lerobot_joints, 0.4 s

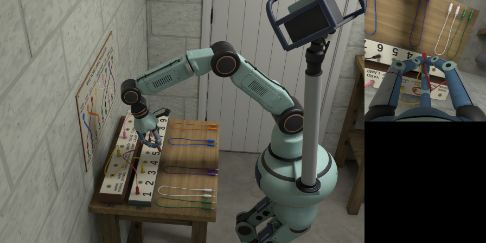R joints -13 34 73 0 85 -63, 482 121 175, -34 -4 -94, 21 97 -12, 1, tips 0 -12 147, 7 4 146, -6 4 146. Torso joints 275. Base. Camera 269 1469 1239, 7 -82 -57, -100 -9 2
{"j1.pos": -13.1, "j2.pos": 34.3, "j3.pos": 73.2, "j4.pos": 0.3, "j5.pos": 84.9, "j6.pos": -63.3, "grip.pos": 1, "thumb_x.pos": 0.0, "thumb_y.pos": -11.7, "thumb_z.pos": 146.8, "index_x.pos": 6.8, "index_y.pos": 3.6, "index_z.pos": 145.9, "middle_x.pos": -5.6, "middle_y.pos": 3.8, "middle_z.pos": 145.8, "t1.pos": 275.0, "forward.pos": 0.0, "left.pos": 0.0, "turn_left.pos": 0.0}

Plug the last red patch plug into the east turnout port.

{"j1.pos": -10.9, "j2.pos": 41.9, "j3.pos": 56.2, "j4.pos": 0.0, "j5.pos": 81.7, "j6.pos": -99.9, "grip.pos": 0, "thumb_x.pos": 0.0, "thumb_y.pos": -2.2, "thumb_z.pos": 141.9, "index_x.pos": 3.8, "index_y.pos": -2.5, "index_z.pos": 143.0, "middle_x.pos": -1.9, "middle_y.pos": -1.9, "middle_z.pos": 143.0, "t1.pos": 275.0, "forward.pos": 0.1, "left.pos": 0.0, "turn_left.pos": 0.0}
